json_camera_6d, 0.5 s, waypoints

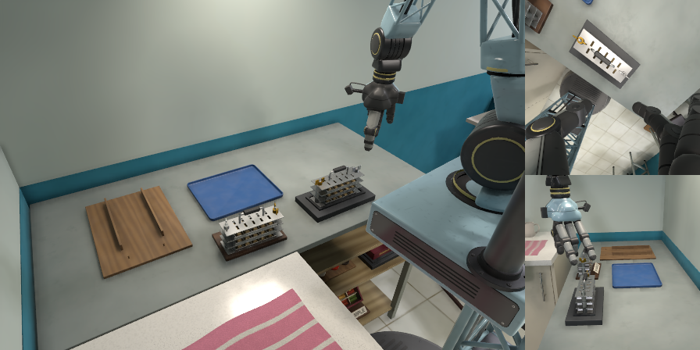R 338 -118 1105, 0 83 56, 44 -50 75, 69, tips 0 -47 176, 30 125 157, 0 45 178, -30 123 159. Base. Camera 1590, 1 -83 -56
{"arm": {"position": [0.338, -0.118, 1.105], "rotation": [-0.898, -0.245, 0.364, 0.439, -0.498, 0.748], "gripper": 0.069, "thumb": [0.000, -0.047, 0.176], "index": [0.030, 0.125, 0.157], "middle": [0.000, 0.045, 0.178], "ring": [-0.030, 0.123, 0.159]}, "base": [0.000, 0.000, 0.000]}

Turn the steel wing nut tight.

{"done": true}
